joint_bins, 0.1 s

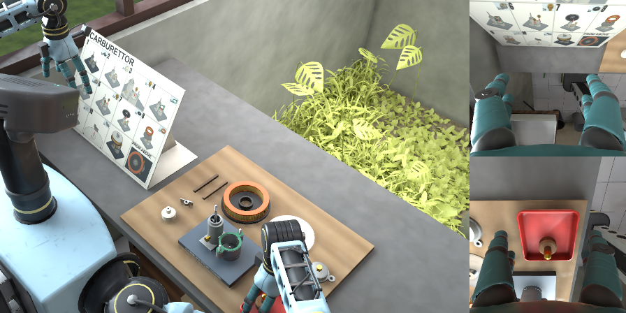R joints 100 76 -110 128 85 -80 -127, 371 -275 61, 0 0 -100, -100 1 0, 112, tips 19 -69 132, 19 69 131, -19 65 132, -19 -64 132. L joints 11 106 9 106 -68 104 -72, 371 432 275, 0 0 -100, 0 -100 0, 112, tips 19 66 131, 19 -66 131, -19 -66 131, -19 66 131. Torso joints 640. Base. Camera -143 -593 1054, 55 48 -69, 69 -73 4

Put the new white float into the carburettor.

130 126 130 128 131 125 136 255 128 128 128 128 127 128 128 128 128 128 128 128 128 128 128 128 128 128 128 255 128 128 128 128 128 128 128 128 128 128 128 128 128 128 128 128
